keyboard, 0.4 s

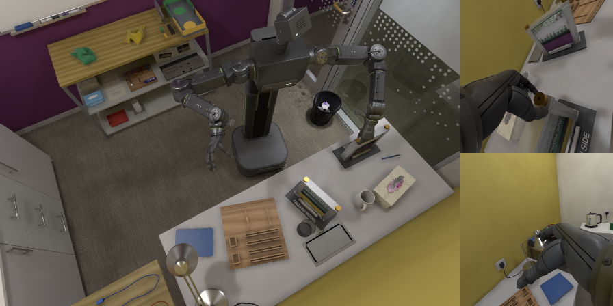R -49 994 432, 46 53 -72, -71 -27 -65, 81, tips 13 -10 103, 18 89 104, 3 90 105, -11 90 102, -24 88 86. L 690 1305 702, 1 100 3, 18 -3 98, 18, tips 14 -19 104, 13 -61 105, 6 -37 54, -8 -35 48, -18 -34 43. Base. Camera 2291, -2 90 43, 100 2 0

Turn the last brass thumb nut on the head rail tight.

L> s1 k1 q40 l1 middle 0 0 4 ring 0 1 4 little 0 -1 2
